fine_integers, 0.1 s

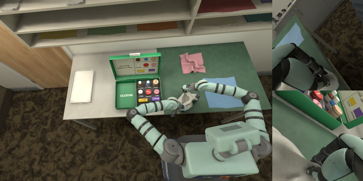R 559 22 50, 0 0 -100, 47 88 0, 0, tips 13 29 104, 17 38 104, 4 37 104. L 387 73 58, 0 0 -100, 0 100 0, 0, tips 13 -26 104, 17 -37 104, 3 -37 105. Base. Camera 94 363 1209, 40 5 -92, -3 -100 -7
55888,2203,5043,-7543,-30469,-9,0,1304,2888,10350,1733,3827,10407,359,3653,10409,38689,7281,5789,-15,-31401,14,0,1307,-2577,10430,1749,-3717,10371,316,-3660,10475,0,0,0

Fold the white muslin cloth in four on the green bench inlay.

56026,2299,5259,-7489,-30537,-30,0,1605,5545,9136,1535,2096,9393,462,2851,9879,38710,7269,5914,55,-31395,17,0,1609,-5548,9130,1475,-2010,9334,448,-2874,9995,1,-2,2
